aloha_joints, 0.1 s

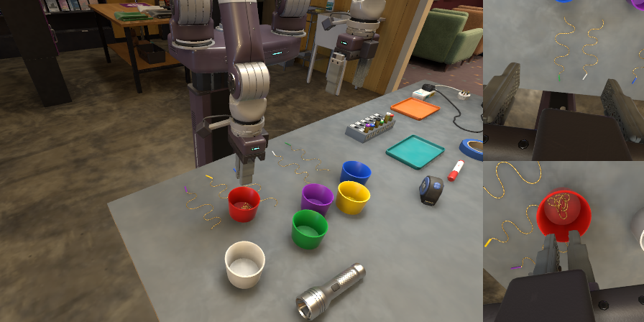R joints 10 39 32 80 0 29 -89, 481 -266 126, 1 0 -100, 98 -19 1, 14. L joints -18 24 16 96 0 44 18, 447 64 275, 0 0 -100, 0 -100 0, 94. Torso joints 821. Camera 866 -534 524, -66 45 -60, 53 84 4
[-0.313, 0.415, 0.280, 1.678, -0.001, 0.770, 0.314, 1.00, 0.181, 0.674, 0.557, 1.395, -0.002, 0.505, -1.557, 0.15, 0.821]

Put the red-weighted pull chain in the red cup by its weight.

[-0.313, 0.416, 0.280, 1.677, -0.001, 0.770, 0.314, 1.00, 0.182, 0.603, 0.530, 1.428, -0.002, 0.580, -1.559, 0.15, 0.821]
